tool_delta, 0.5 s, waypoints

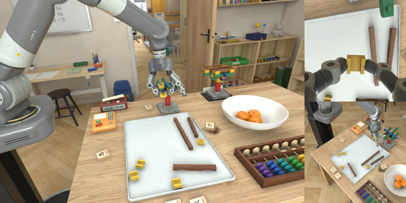R 28 354 795, 4 100 0, 100 -4 -4, 24, tips 0 -24 175, 30 97 175, 0 23 178, -30 99 175. Base. Camera 552, -3 45 89, 100 7 0

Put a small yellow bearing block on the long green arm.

R585544464500501476486t500518493i500498501m500473489r500499501 B500500500
